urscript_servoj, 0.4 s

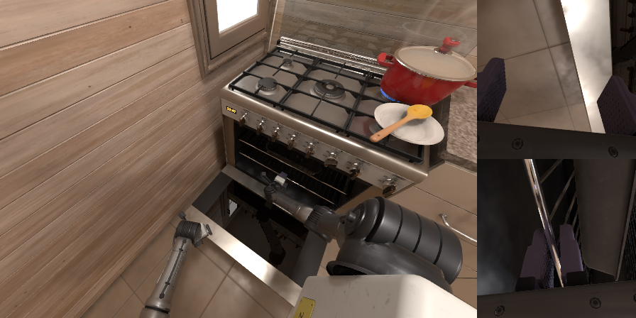R joints -3 20 4 52 -63 -64 34, 280 -628 127, 3 -96 -27, 1 -27 96, 11. L joints 39 1 -78 66 40 -73 -141, 437 -74 190, 3 -7 -100, -43 -90 5, 94. Torso joints 161. Base. Head -54 55. Camera 203 -58 1024, 34 -46 -82, -81 -59 0
servoj([-0.0569, 0.3563, 0.0725, 0.9065, -1.1059, -1.1118, 0.5907]) # right
rq_move(225) # right
servoj([0.6807, 0.0217, -1.3623, 1.1468, 0.6936, -1.2776, -2.4527]) # left
rq_move(0) # left
set_torso([0.161])
set_base([0.000, 0.000, 0.0000])
set_head([-0.9412, 0.9578])

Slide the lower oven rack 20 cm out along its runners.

servoj([-0.0688, 0.3422, 0.0723, 0.9356, -1.1027, -1.1264, 0.5763]) # right
rq_move(255) # right
servoj([0.6802, 0.0242, -1.3625, 1.1486, 0.6936, -1.2776, -2.4528]) # left
